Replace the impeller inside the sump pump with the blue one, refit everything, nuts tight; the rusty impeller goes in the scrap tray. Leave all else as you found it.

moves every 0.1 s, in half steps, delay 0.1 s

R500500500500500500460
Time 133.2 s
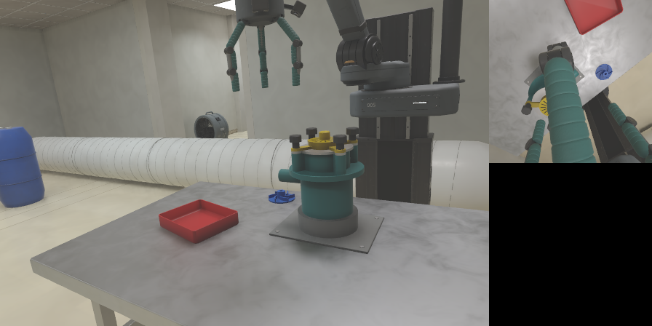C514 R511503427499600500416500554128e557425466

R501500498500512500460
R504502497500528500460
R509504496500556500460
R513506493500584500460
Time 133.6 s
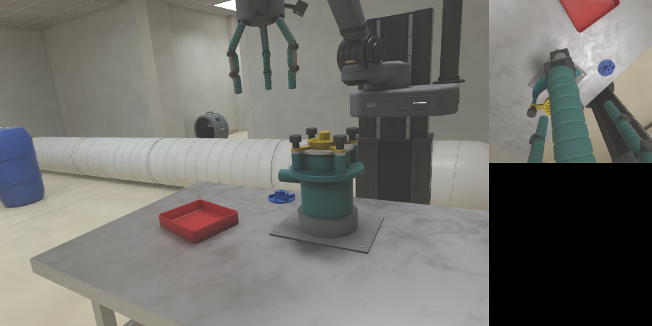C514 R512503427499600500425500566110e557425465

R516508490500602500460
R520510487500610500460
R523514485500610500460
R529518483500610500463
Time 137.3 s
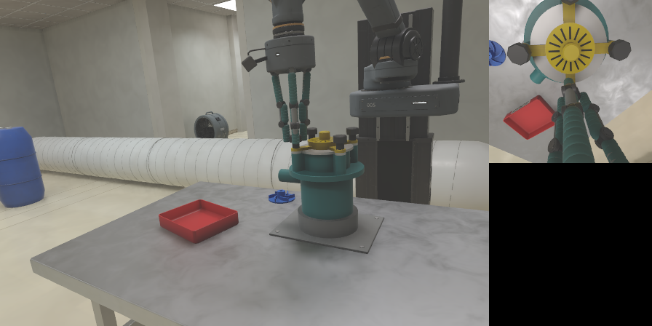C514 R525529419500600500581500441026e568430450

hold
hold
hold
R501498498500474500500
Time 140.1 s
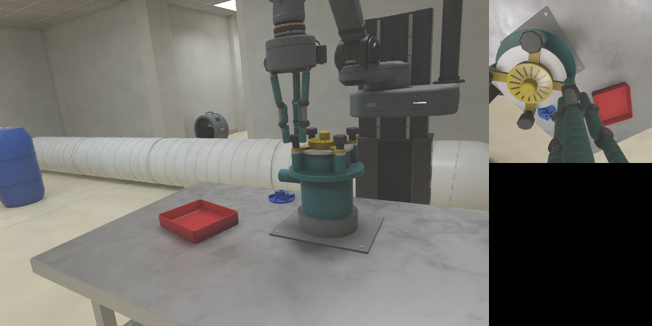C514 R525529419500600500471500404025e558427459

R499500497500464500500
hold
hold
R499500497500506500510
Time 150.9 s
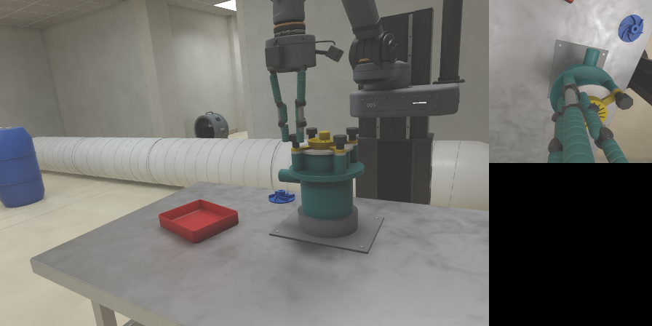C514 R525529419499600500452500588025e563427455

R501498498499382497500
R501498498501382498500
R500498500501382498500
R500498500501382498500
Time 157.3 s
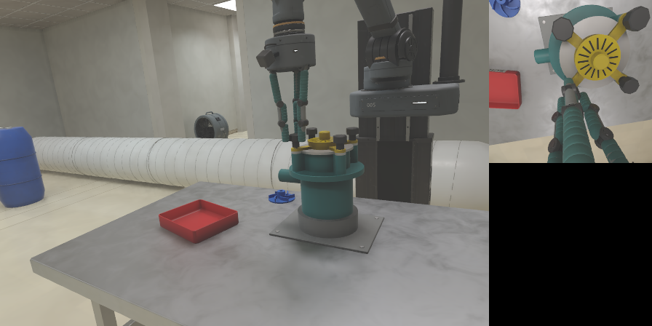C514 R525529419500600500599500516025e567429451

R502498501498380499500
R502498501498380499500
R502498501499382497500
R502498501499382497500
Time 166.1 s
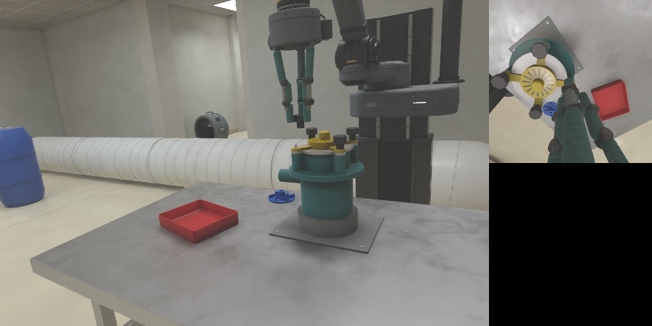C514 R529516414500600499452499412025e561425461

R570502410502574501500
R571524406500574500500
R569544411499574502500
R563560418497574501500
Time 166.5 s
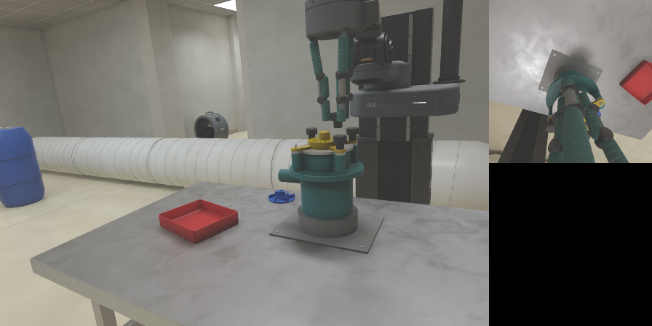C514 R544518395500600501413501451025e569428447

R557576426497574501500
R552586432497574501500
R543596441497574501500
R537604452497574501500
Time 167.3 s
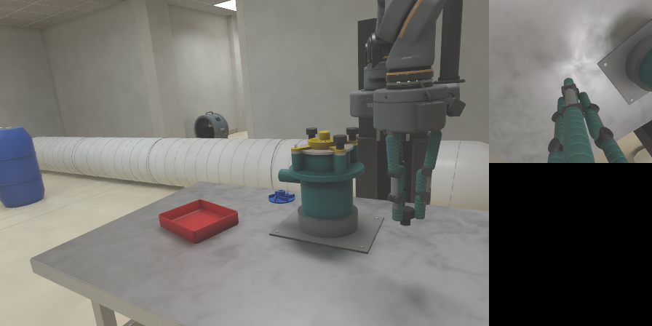C514 R563560372500600501418500557025e578451419

R504588493497568501500
R499564497497560501500
R498542499499544502500
R499526502500526500500
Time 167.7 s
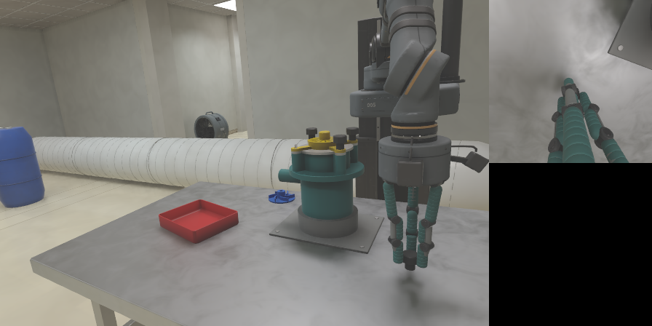C514 R564577370500600500454500589025e578464412

R500510500
R500504500500504500500
hold
hold
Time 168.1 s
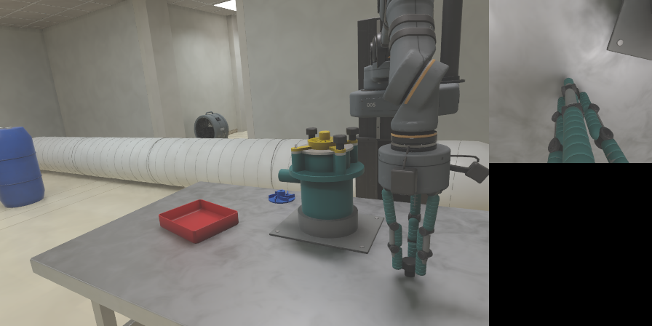C514 R564579370500600500462500592025e578466411

R500502500500496500517
hold
hold
R500502500500498500500
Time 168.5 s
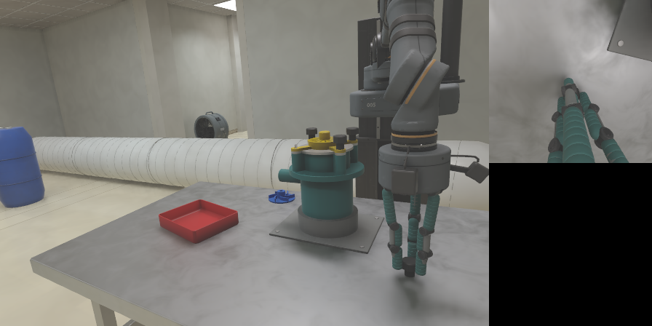C514 R564579370500600500460500592025e578466411

hold
R500500500500500500500
R500492500500510500500
R500486500500520500500
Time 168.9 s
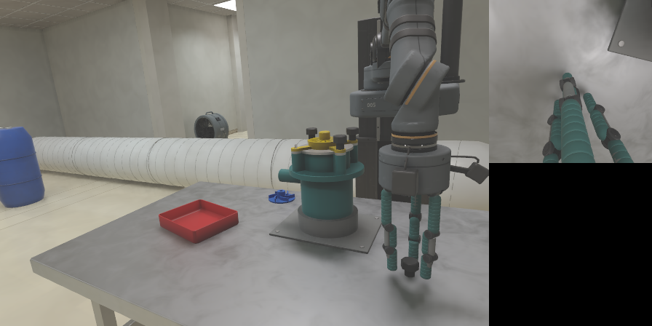C514 R564579370500600500461500592042e578466411

R500478500500534500500
R499466502500546500500
R499438506500556500500
R499412511500562500500
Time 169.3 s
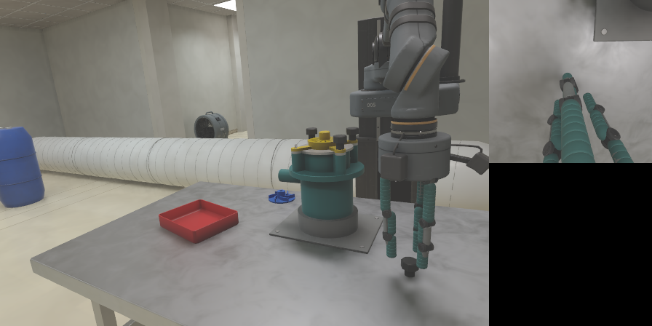C514 R564573370500600500489500599042e579463413

R498394521502564501500
R496390534503564499500
R497394547503562499500
R496398558503562499500
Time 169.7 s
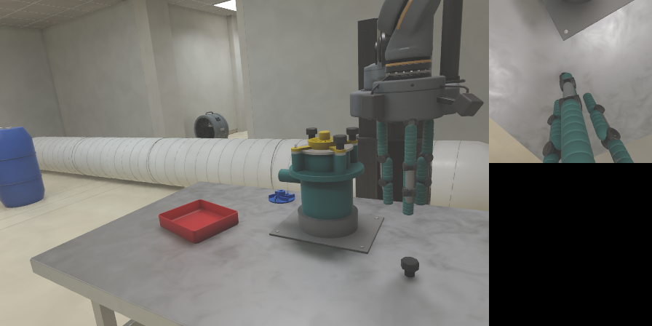C514 R563550376500600499536501593042e582447421

R495406569503562499500e525434566
R493412577503564499500
R494420584503564499500
R493428590503564499500
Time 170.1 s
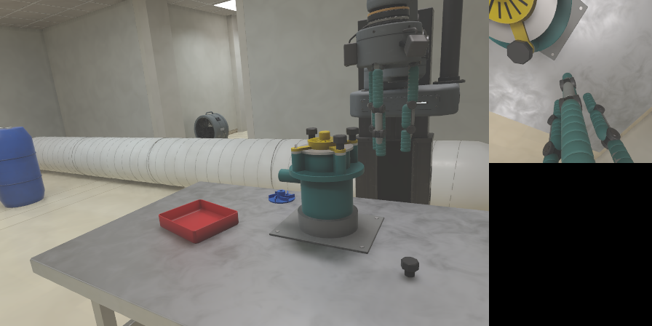C514 R562530391500600498576501566042e587431436

R490438600504562500500
R490450605504562500500
R491474603503562499500
R492498597503564499500
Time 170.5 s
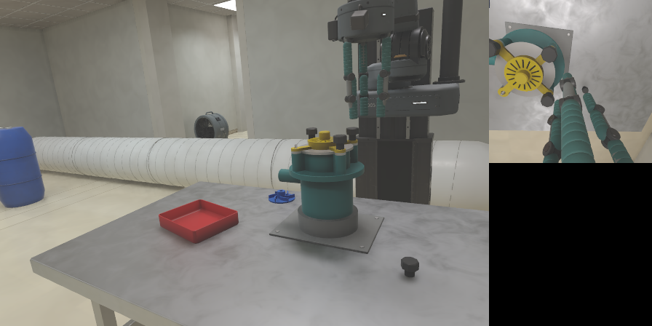C514 R559517413500600498597501523042e593421454

R494528571505564498500
R497550543505562498500
R497550519503556499500
R499536506502548501500
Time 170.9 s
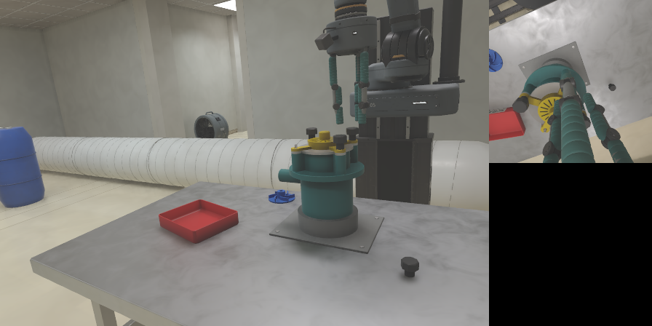C514 R558525426501600499596499471042e595419460

R501522503502534501500
R500516500502520501500
hold
hold
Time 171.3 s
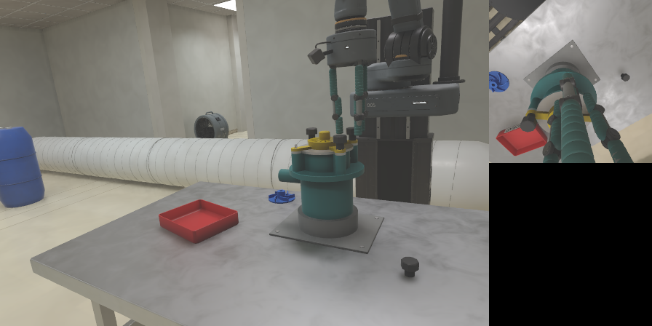C514 R558529426500600500589500455042e594420458

hold
hold
R500500500500500500474
hold
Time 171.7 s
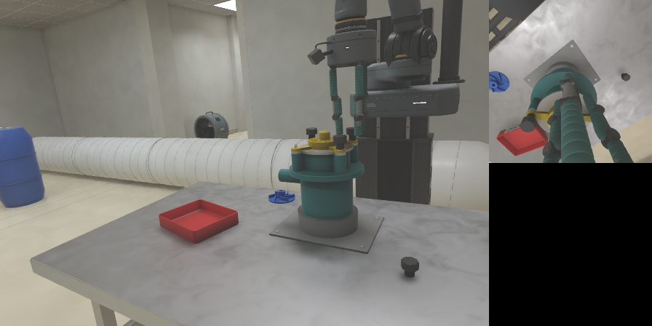C514 R558529426500600500589500455042e594420458

hold
hold
hold
hold
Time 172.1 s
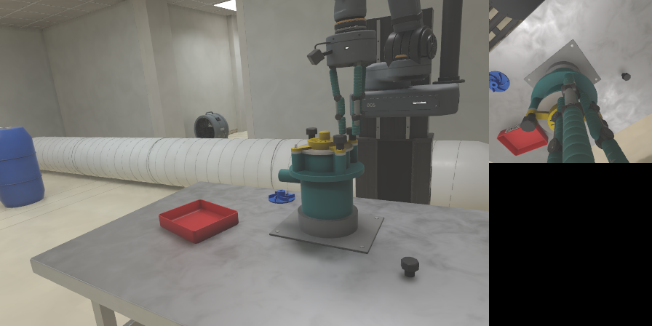C514 R558529426500600500589500455026e594420458

hold
hold
R503500499500492500500
R503500499500452500500
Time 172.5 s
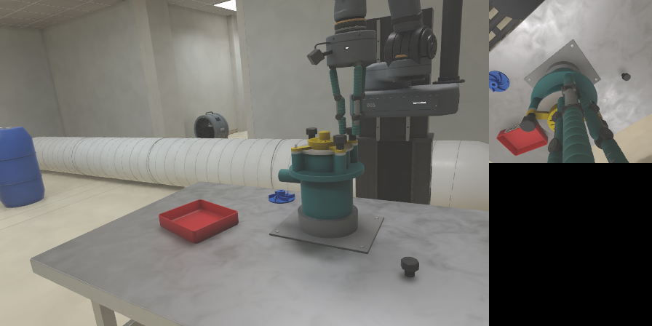C514 R558529426500600500590500456025e594420458

R503500499498406499500
R503500499498384499500
R503500499498380499500
R502500501498382499500
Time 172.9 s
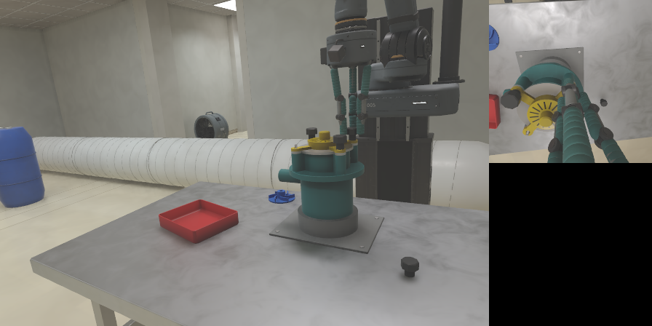C514 R558529426500600500597500523025e593420458

R502500501498382499500
R502500501499382497500
R502500501499382497500
R500500500499382497500
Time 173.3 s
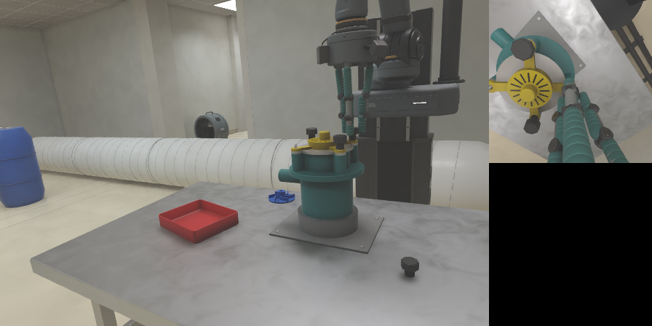C514 R558529426499600500542500591025e591419460

R500500500499382497500
R500500500499382497500
R500500500501382498500
R500500500501382498500
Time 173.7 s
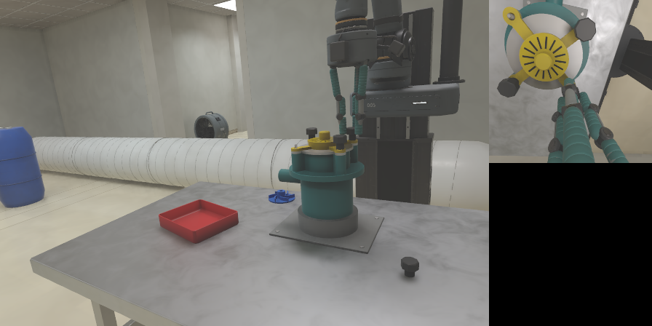C514 R558529426499600500456500590025e588418462

R500500500501382498500
R500500500501382498500
R500500500501382498500
R500500500501380498500
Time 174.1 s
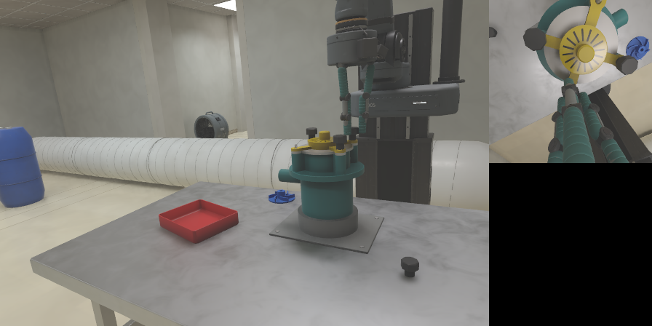C514 R558529426499600500402499521025e585418464

R500500500501382498500
R500500500501382498500
R500500500501382498500
R500500500501382498500
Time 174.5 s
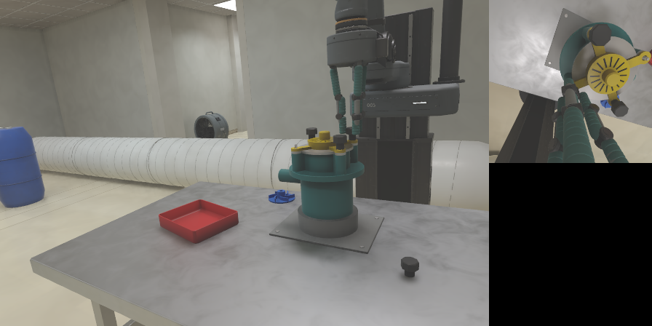C514 R558529426499600500422499437025e581418466

R500500500501382498500
R500500500501390498500
R500500500501408498500
R500500500501446498500
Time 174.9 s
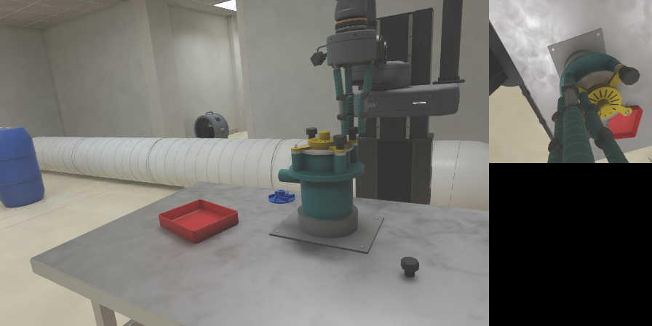C514 R558529426500600500496500400025e578418468

hold
hold
R500500500500500500500
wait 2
R500500500500506500510
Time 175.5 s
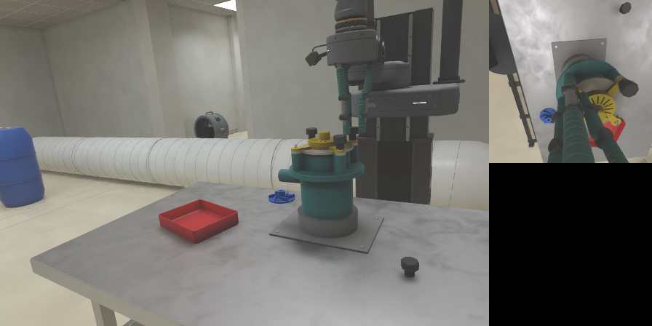C514 R558529426500600500512500401025e577418469

R500500500500520500508
R500500500500560500500
R501500498500598500500
R501500498500614500500
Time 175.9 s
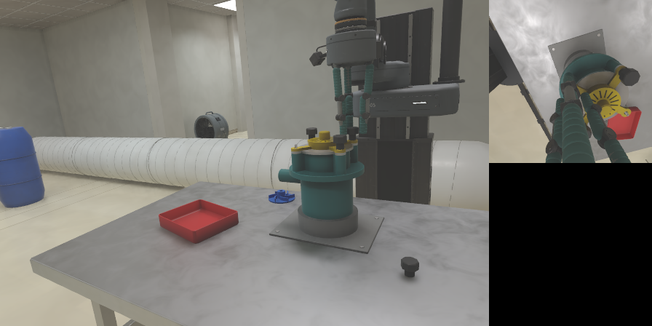C514 R558529426500600500480500402033e578418468

R500500500500618500500
R500500500500618500500
R500500500502618501500
R500500500502618501500
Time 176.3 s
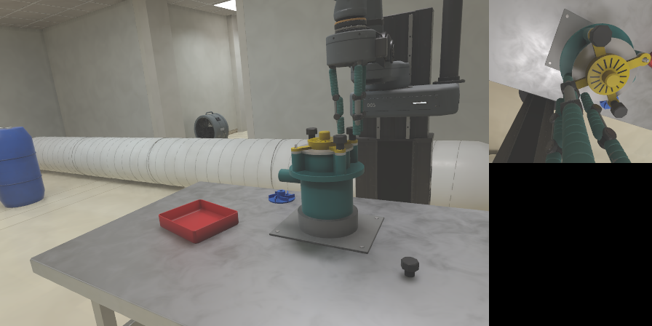C514 R558529426500600499411500454033e581418467

R501500498500618500500
R502500501500618500500
R502500501502616501500
R500500500502618501500
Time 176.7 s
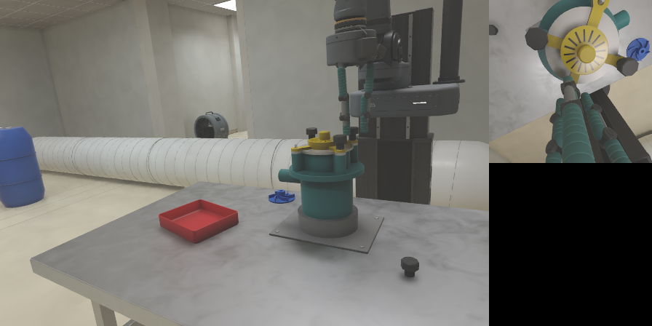C514 R558529426500600500409500541033e584418465

R500500500500618500500
R500500500500618500500
R500500500502616501500
R501500498502616501500
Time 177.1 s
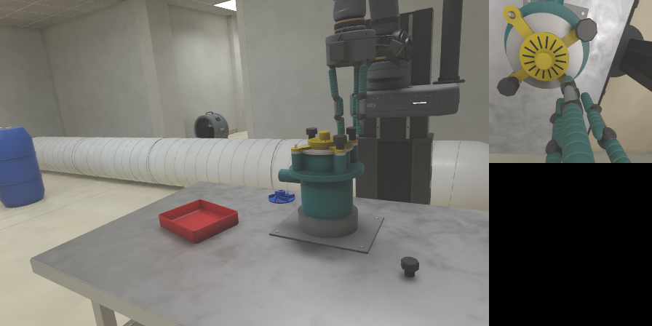C514 R558529426501600500475500597033e587418463

R501500498501618503500
R500500500501618503500
R499500502502618501500
R500500500500618500500
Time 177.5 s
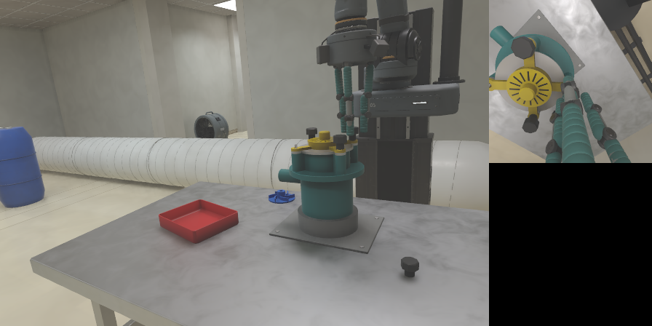C514 R558529426500600500560500580033e590419460

R500500500500618500500
R500498500502618501500
R500500500502614501500
R500500500502596501500
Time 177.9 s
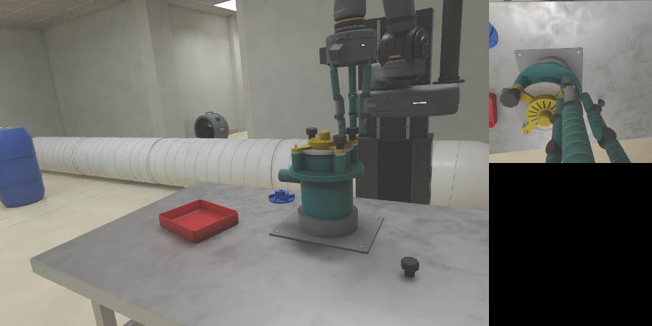C514 R558529426500600500600500504033e592419459

R500500500502570501500
R500500500502538501500
R500500500500512500500
R500500500500502500500
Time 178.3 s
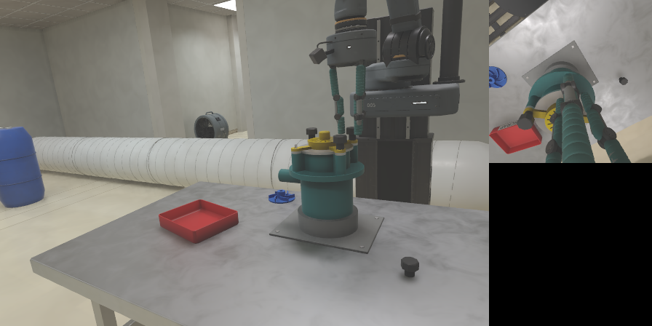C514 R558529426500600500592500461033e593420458

hold
hold
R500500500500492500483
R500500500500478500500
R500500500500442500500
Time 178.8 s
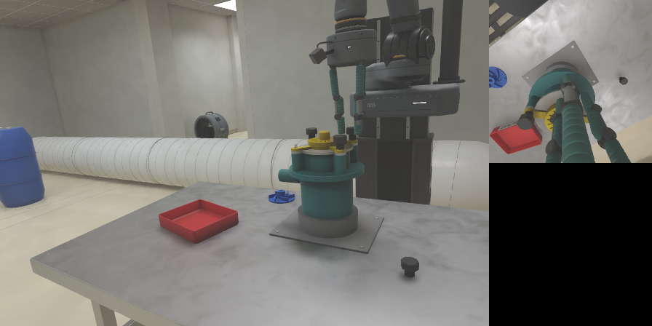C514 R558529426500600500593500463032e593420458

R501500498498404499500
R501500498498386499500
R501500498498382499500
R501500498498380499500
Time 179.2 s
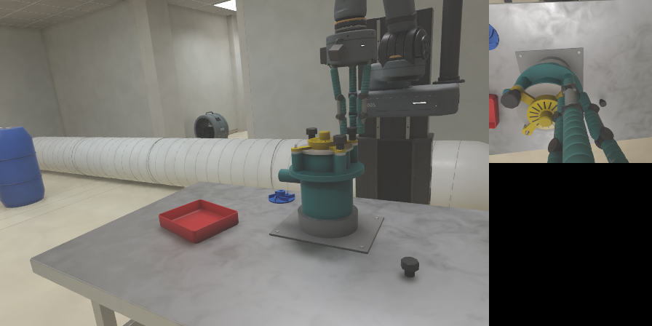C514 R558529427500600500597500524025e592419459

R501500498498380499500
R501500498498382499500
R501500498498382499500
R501500498498382499500
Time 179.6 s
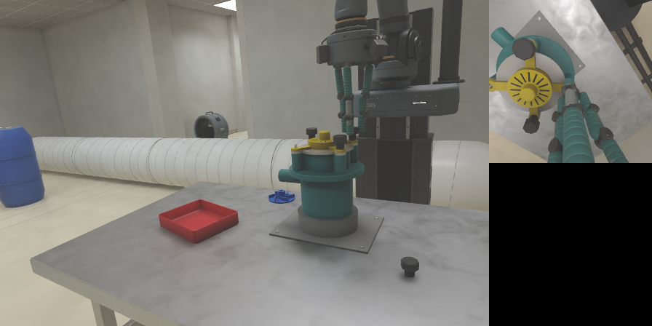C514 R558529427500600500541500591025e590419461

R501500498499382497500
R501500498499382497500
R501500498499382497500
R501500498499382497500
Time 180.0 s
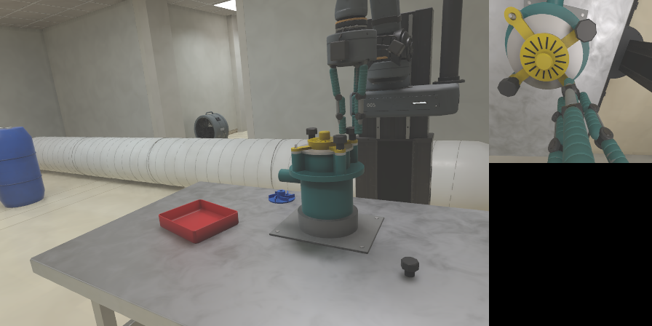C514 R558529426499600500454500589025e587418463

R501500498499382497500
R500500500499382497500
R500498500501382498500
R500498500501382498500
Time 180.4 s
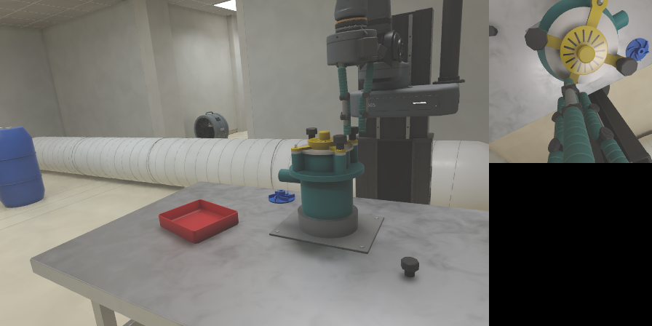C514 R558529426500600500402500519025e584418465

R500498500501382498500
R500498500501382498500
R500498500500382500500
R500498500500380500500
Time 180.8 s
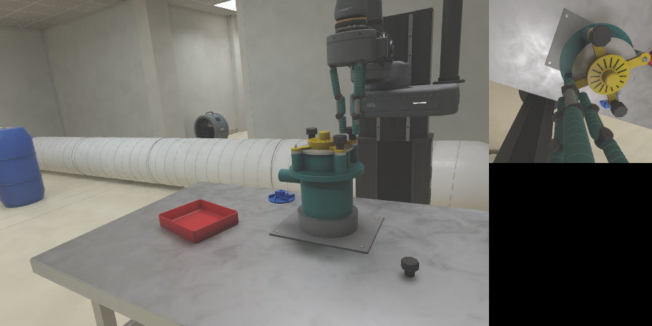C514 R558529426500600500423500436025e580418467

R500498500501384498500
R500498500501400498500
R500500500498418499500
R500500500498452499500
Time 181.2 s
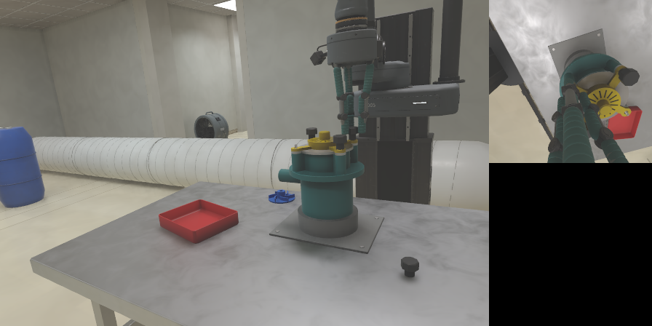C514 R558528426500600500497500400025e577418469

hold
hold
hold
R500500500500506500510
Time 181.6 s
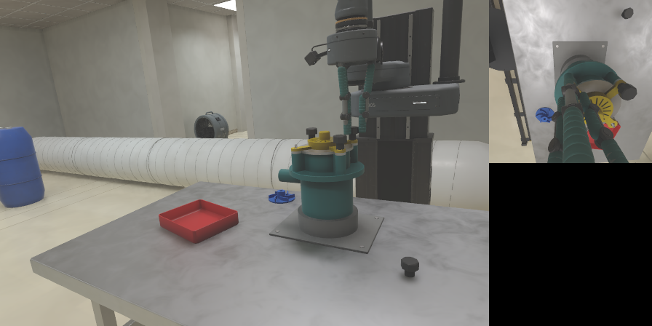C514 R558528426500600500518500402025e577418469

R500500500500520500508
R500500500500560500500
R500500500500598500500
R500500500500614500500e517498488
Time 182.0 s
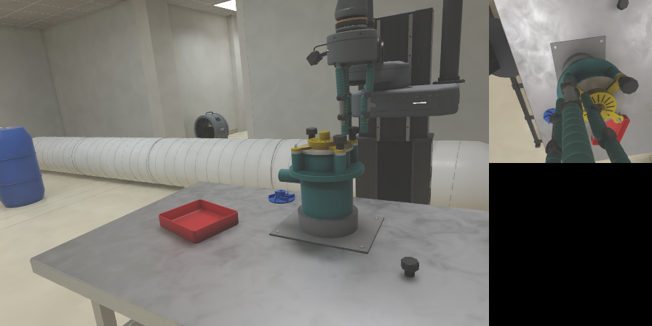C514 R558528426500600500496500400033e577418469

R500500500500618500500
R502500501500618500500
R500500500500618500500
R500500500502620501500
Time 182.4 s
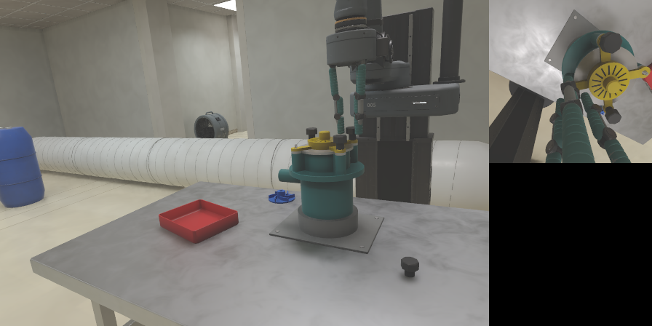C514 R558528426500600500421500439033e581418467

R500500500502618501500
R503500499502618501500
R502500501500618500500
R500500500500618500500
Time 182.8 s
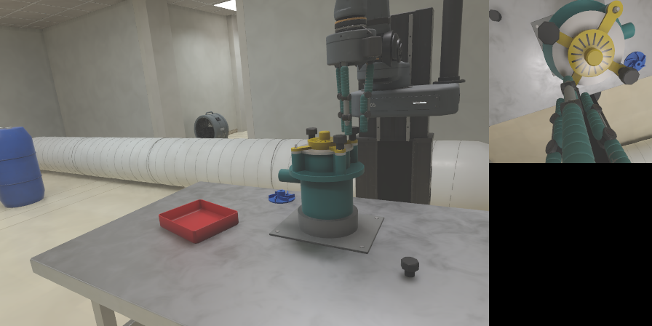C514 R558528426500600500403500524033e584418465

R500500500502618501500
R500500500502618501500
R501500498501618503500
R500498500501618503500
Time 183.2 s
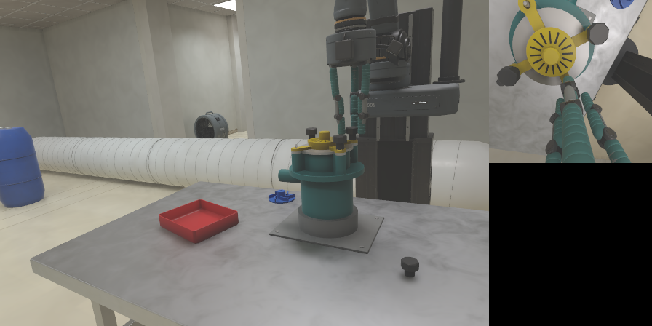C514 R558528426501600500458500591033e587418463

R500500500500618500500
R500500500500618500500
R498500499502620501500
R500500500502618501500
